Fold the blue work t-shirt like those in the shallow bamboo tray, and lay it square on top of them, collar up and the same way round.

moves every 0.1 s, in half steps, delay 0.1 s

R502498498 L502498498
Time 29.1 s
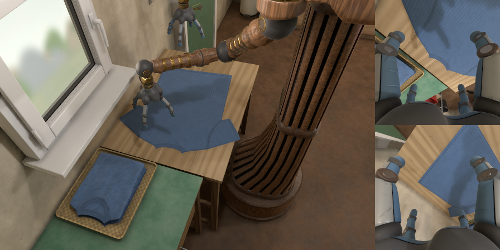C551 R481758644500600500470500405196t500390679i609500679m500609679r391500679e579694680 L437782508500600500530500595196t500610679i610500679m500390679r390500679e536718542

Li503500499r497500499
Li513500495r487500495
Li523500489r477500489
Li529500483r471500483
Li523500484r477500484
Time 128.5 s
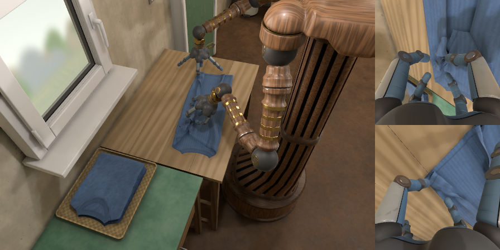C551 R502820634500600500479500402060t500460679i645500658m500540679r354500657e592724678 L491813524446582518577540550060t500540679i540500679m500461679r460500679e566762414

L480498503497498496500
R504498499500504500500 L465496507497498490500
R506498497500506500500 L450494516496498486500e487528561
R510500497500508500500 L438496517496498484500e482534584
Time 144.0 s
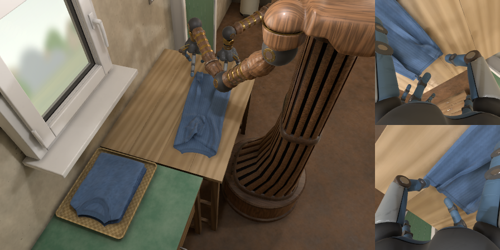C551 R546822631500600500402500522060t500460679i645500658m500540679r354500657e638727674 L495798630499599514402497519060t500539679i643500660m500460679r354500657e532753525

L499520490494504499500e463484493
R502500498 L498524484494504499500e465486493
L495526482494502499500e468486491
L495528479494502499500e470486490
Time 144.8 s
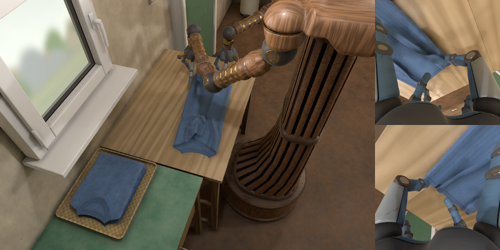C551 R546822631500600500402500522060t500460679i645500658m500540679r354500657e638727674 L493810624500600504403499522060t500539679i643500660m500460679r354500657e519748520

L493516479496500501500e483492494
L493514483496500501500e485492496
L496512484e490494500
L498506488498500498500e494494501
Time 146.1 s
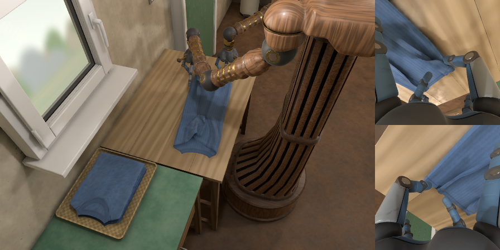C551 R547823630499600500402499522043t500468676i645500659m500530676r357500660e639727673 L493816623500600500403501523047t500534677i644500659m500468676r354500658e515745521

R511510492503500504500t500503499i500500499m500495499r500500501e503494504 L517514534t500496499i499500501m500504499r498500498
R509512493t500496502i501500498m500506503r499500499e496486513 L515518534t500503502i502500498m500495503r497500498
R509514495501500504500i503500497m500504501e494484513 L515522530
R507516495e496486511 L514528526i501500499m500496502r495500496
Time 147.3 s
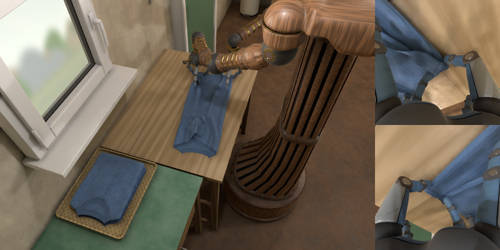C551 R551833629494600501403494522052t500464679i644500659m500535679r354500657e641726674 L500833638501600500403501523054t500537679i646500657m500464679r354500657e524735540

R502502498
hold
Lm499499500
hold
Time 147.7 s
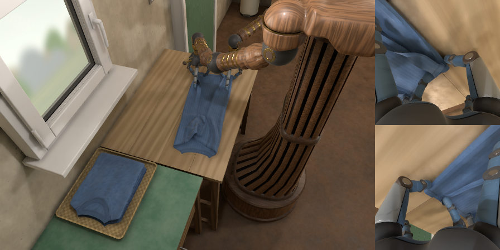C551 R551834629493600501403493522051t500464679i644500659m500535679r354500657e641727673 L500835639501600500403501523054t500537679i646500657m501464678r354500657e524735541

hold
R502500498 L501500496
R502502498t500503500i502500498m500498501 Lt500497500m499501501
R500502498t500505500m500496500 L503500495t500495500m499504501
R498500500t500505500m500495500 L506502497t500495500
R496500501t500505500m500495500 L506502497500498500500t500495500m500505500
R496500499t500505500m500495500 L505502495t500495500m500504500
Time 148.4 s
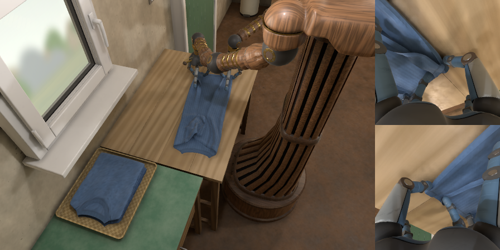C551 R550834629493600501403493522044t500469679i644500660m500532679r354500657e641727673 L500835639501600500403501523046t500533679i646500657m500467679r354500657e524735541

R498500498t500505500m499495500 L505502495500500500500t500495500m499504501
R498500498t500505500m500495500 L505502495t500495500m499504501
R498500498502500502500t500505500m500495500 L507500495500500498500t500495500m499504501
R498502498t500506500m500495500 L507502493t500495500m500505500
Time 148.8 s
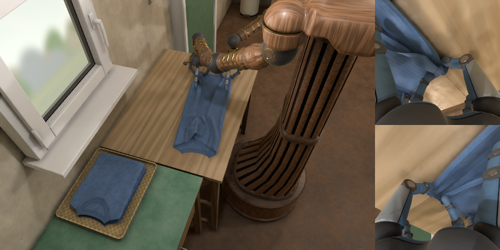C551 R549834629493600501403493522034t500474679i644500660m500527679r354500657e640727673 L501835639501600500402501522035t500527679i646500657m500472679r354500657e524735541

R498502498500500500500t500506500m500495500 L505502495t500495500m500505500
R496502501t500506500m500495500 L505502495500500498500t500495500m500505500
Rt500506500m500498500 L507502495t500495500m500505500
R498502498t500507499m500501500 Lt500495500m499505500
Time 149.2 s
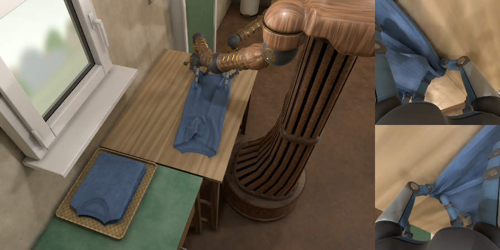C551 R548834629492600502403492522023t500480680i644500660m500523679r354500657e640727673 L502835638503600500402503522024t500521679i646500657m501477679r354500657e524736541

R498502498t500507499 L507502493t500495500m499505500
R496502499t500507499m500501500 L507502493498500498500t500495500m500505500
Rt500506500 L505502495t500495500m500505500
R496500499t500506500 L505502495500500498500t500494500m500505500
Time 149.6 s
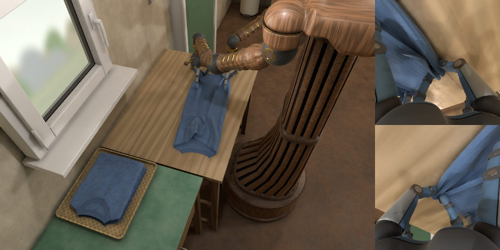C551 R548834629492600502403492522015t500488679i644500660m500522678r354500657e639727673 L503835638503600499402503522012t500515679i646500657m500483679r354500657e525736540

R496500499t500506500 L507502495t500494500m500506500
R496502499t500507500 L507504493500500498500t500493499m500506499
R496502499500500502500t500511497i502500498m500493497r501500501 L509504493t500497498m500503498
R496502501t500519487i499500501m500475486r505500504 Lt500485491i497500503m500520488r503500503
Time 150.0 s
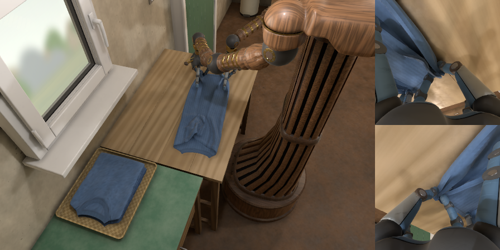C551 R547834629492600502403492522011t500493681i644500660m500523679r354500657e638728673 L504834638504600499403504522005t500510681i646500657m500486680r354500657e525736540

Rt500528477i495500504m499461473r507500506 L509504495500500498500t500474482i493500506m500535474r507500506
R496502499t500529475i492500506m499457469r508500506 Lt500467475i492500506m500545463
Rt500528477i491500507r508500506 L507502495500500498500i492500506r508500506
R496500499i492500506r508500506 L507502495i492500506r508500506
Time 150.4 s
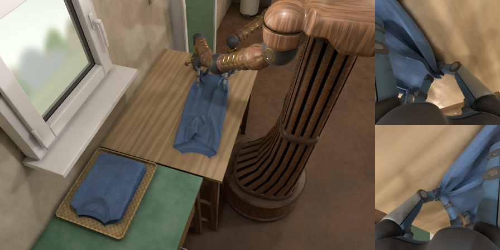C551 R546834630491600502403491522002t500499677i639500664m500520677r360500663e638728673 L504835638505600499403505522001t500508679i640500662m500488679r359500662e525736540

Rt500527478i492500505r508500505 L509502495498500498500t500468476i492500505r508500506
R496502499i493500504m500459469r508500505 Li492500505r508500505
Ri494500503r508500505 L507502495500500498500i492500505r508500505
Ri493500504r508500505 Li492500505r508500505
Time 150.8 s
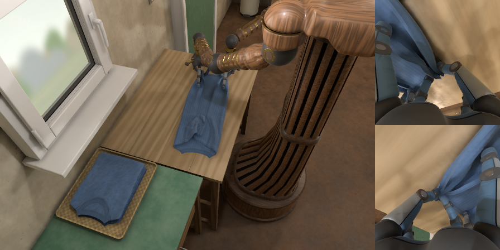C551 R545834630491600502403491522002t500499677i628500671m500520677r370500669e638728673 L505835638506600498403506522001t500508679i630500669m500488679r368500669e525736541

Ri492500504r509500505 Li492500505r508500505
Ri493500504r508500504 Li491500504r508500504
Ri495500502r506500503 Li492500504
Ri496500502r505500502 Lr504500502
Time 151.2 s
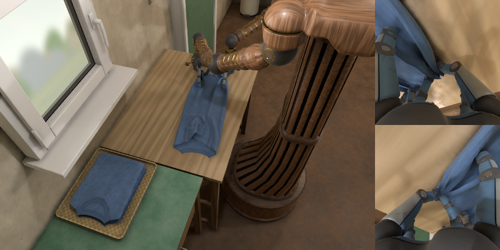C551 R545834630491600502403491522002t500499677i620500675m500520677r380500675e638728673 L506835638507600499403507522001t500508679i621500674m500488679r378500674e525736540

Lr504500502
Ri498500501 Li498500501
hold
hold
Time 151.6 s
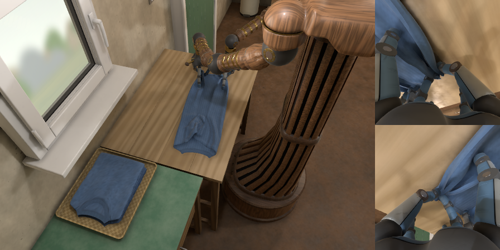C551 R545834630491600502403491522002t500499677i617500677m500520677r385500677e638728673 L506835637507600498403507522001t500508679i617500676m500488679r384500677e525736540

hold
R499488492500500502500i499500500 L500488488500500498500
R498476484503500504500 L499476480499500496500
R497474478 L497472478
R496476476 L497474478
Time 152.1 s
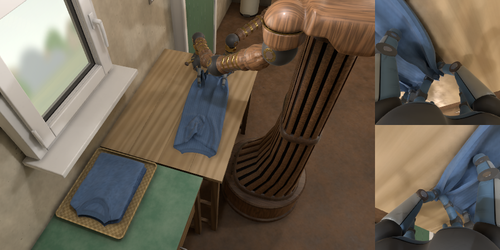C551 R545832629490599502403490522001t500499677i616500677m500520677r385500677e638728673 L506833636508600498403508522001t500508679i616500677m500488679r384500677e524738538

R496476476 L496476474
R496476474 L496476474
R496476472 L496474472
R496474472 L496474472
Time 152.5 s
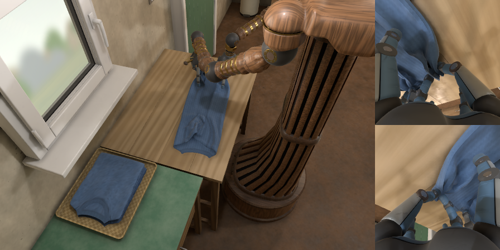C551 R543827624490599503403489522001t500499677i616500677m500520677r385500677e637729673 L504827631508600499403508522001t500508679i616500677m500488679r384500677e521742531

R494470473 L496470470
R495470468 L495470468
R495470466 L493470467
R493468467 L493468467
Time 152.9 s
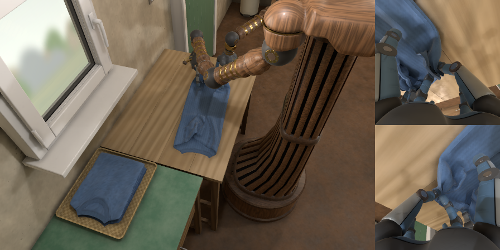C551 R542821618490599503403489522001t500499677i616500677m500520677r385500677e634730673 L503821625508600499403508522001t500508679i616500677m500488679r384500677e519746524

R493466467 L495466464
R494464462 L495464464
R494464462 L494464462
R492462461 L492464463
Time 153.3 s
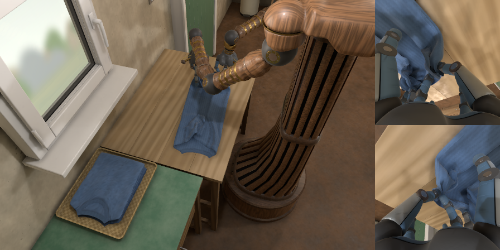C551 R541814611490599503403489522001t500499677i616500677m500520677r385500677e630733672 L501814618508600499403508522001t500508679i616500677m500488679r384500677e518749517

R492462461 L490462461
R492462461 L492460459
R492460459 L494460458
R494462458 L492462461
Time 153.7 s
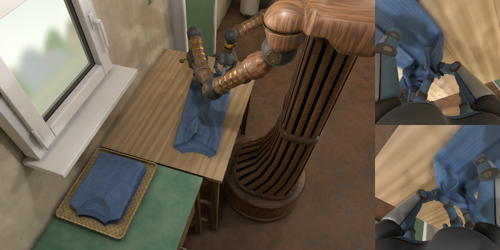C551 R539806603490599503403489522001t500499677i616500677m500520677r385500677e623737670 L500806610508600499403508522001t500508679i616500677m500488679r384500677e517752510

R496476474 L496476474
R499492490
hold
hold
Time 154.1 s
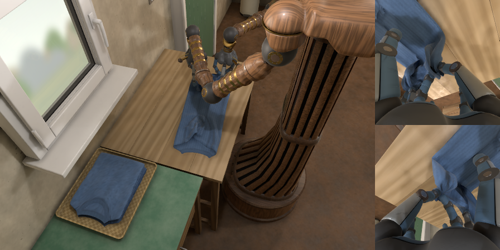C551 R537800597490599503403490522001t500499677i616500677m500520677r385500677e618739668 L498801604508600499403508522001t500508679i616500677m500488679r384500677e516753506

hold
hold
hold
hold
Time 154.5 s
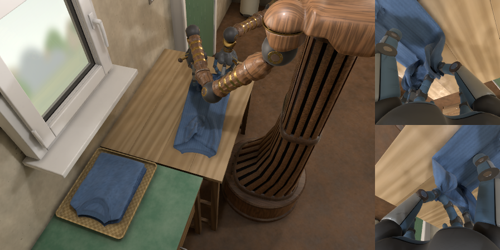C551 R537801598490599503403490522001t500499677i616500677m500520677r385500677e618739668 L498801605508600498403509522001t500508679i616500677m500488679r384500677e516753507

hold
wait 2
R499484482 L497482482
R497468468 L493468469
R494460458502500500500e450516487 L490460459502500500500
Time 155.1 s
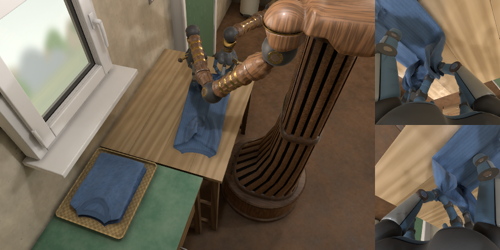C551 R537799597490599502403490522001t500499677i616500677m500520677r385500677e617740667 L498800604508600498403509522001t500508679i616500677m500488679r384500677e516753506

R493458453504500499500e419498502 L491458455504500497500
R493458453506500499500e395480512 L489456453506500497500e483502464
R493456453506500499500e384470511 L489456455506500499500e465490457
R493458453506500497500e379466502 L489458453506500499500e458484452
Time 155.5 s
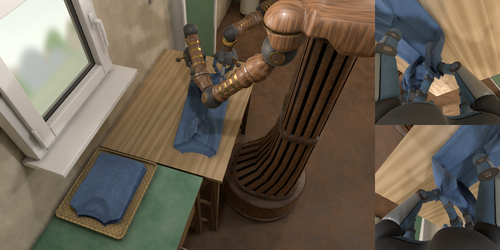C551 R536790588490599505403489522001t500499677i616500677m500520677r385500677e601740667 L496791595509600501403509522001t500508679i616500677m500488679r384500677e515755499

R495460450508500497500e374464493 L489460451506500497500e460484449
R494462448508500499500e370462483 L490462449506500497500e468488448
R494466446508500499500e369456473 L490464447508500497500e476492447
R492472445510500497500e369454461 L488470445510500497500e477490439
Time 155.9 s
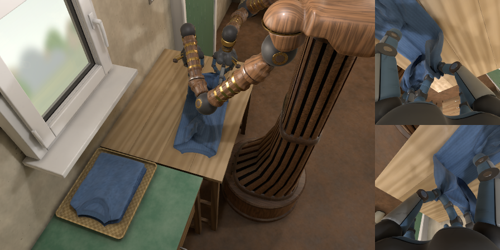C551 R534782577491599511403489522001t500499677i616500677m500520677r385500677e573733666 L493782585510599507403508522001t500508679i616500677m500488679r384500677e508753487

R491476441510498497500e371450451 L485476444510500497500e473486429
R491482439510498497500e378446441 L485482440510502497500e472482423
R491488437510500497500e383444435 L487488437509502495500e475480417
R490492435510500499500e390440426 L486492435509500495500e478478410
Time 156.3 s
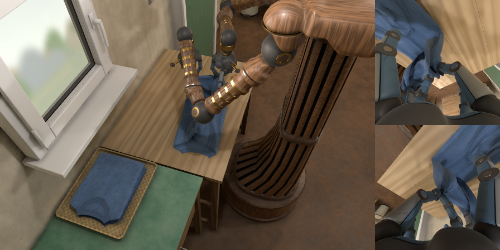C551 R532777565493598518403490520001t500499677i616500677m500520677r385500677e545722654 L490777573511598514403507523001t500508679i616500677m500488679r384500677e503752471

R488494435510500499500e399436420 L486494435510500497500e484476407
R489496437510500497500e409432417 L486496435510500497500e486470405
R489500437510500497500e416428413 L488500435510500497500e487466403
R489502437508500497500e426428410 L486502435510500497500e491462402
